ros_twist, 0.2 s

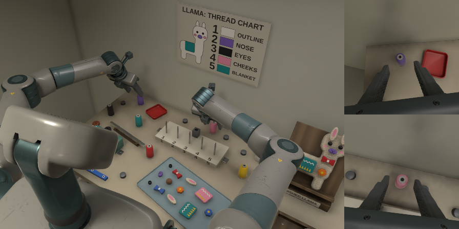R 806 -109 56, 49 -9 -87, -17 -99 0, 58. L 859 279 104, 49 -9 -87, -17 -98 0, 58. Base. Camera -134 -248 921, 71 25 -65, 32 -95 -1

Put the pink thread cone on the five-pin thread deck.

right_twist: {linear: {x: 0.032, y: -0.004, z: -0.057}, angular: {x: 0.00, y: 0.00, z: 0.00}}
right_gripper: {position: 0.058}
left_twist: {linear: {x: 0.000, y: 0.000, z: 0.000}, angular: {x: 0.00, y: 0.00, z: 0.00}}
left_gripper: {position: 0.058}
cmd_vel: {linear: {x: 0.000, y: 0.000}, angular: {z: 0.00}}
